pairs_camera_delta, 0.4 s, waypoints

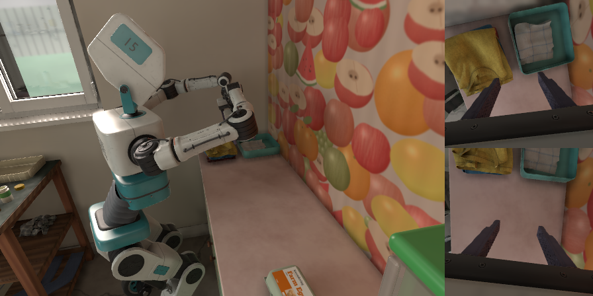R 104 -45 1236, 22 76 62, 97 -24 -4, 81. L 73 -128 1417, 23 81 54, 97 -25 -5, 82. Base. Camera 701, -8 -90 -43

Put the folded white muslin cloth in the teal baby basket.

R: position x=+0 y=+29 z=-80 rotation rx=-4.0 ry=+2.6 rz=+3.0 grip=+9 | L: position x=-12 y=+16 z=-51 rotation rx=-2.2 ry=+2.6 rz=+3.1 grip=+7 | base forward=+0 left=+0 turn_left=+0.0
